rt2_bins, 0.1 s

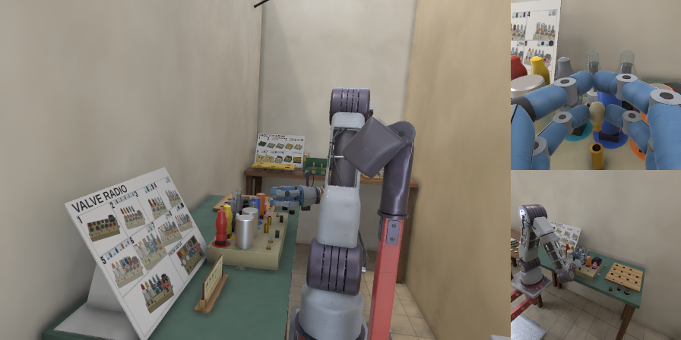R 512 -335 136, 96 26 -2, 26 -96 -3, 0, tips 18 -9 143, 18 5 142, -18 14 145, -18 -13 146. Base. Camera 406 777 426, 15 -97 -18, -99 -16 4

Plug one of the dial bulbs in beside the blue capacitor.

0 128 129 122 127 127 128 254 128 128 128 128 128 128 128 128 128 128 128 128 128 128 128
